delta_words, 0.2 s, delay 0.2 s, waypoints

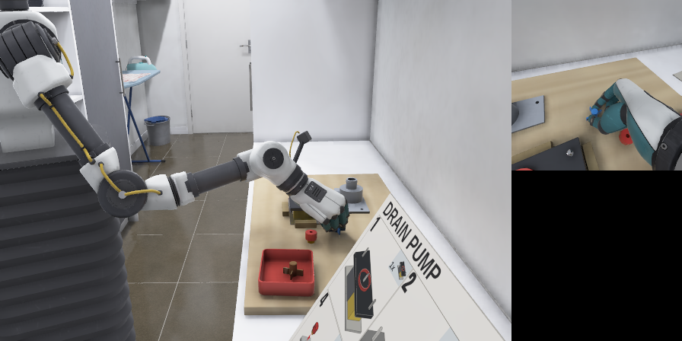R 173 456 920, 34 86 39, 75 0 -66, 2, tips 15 33 124, 16 56 126, 6 44 65, -10 41 58, -21 40 52. Base. Camera 1390, -1 33 94, 100 3 0

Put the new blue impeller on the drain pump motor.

R left 17 up 59 away 32 ccw 1 close 2t502510497i502488496m500501498r500501499l500502499 B500500500
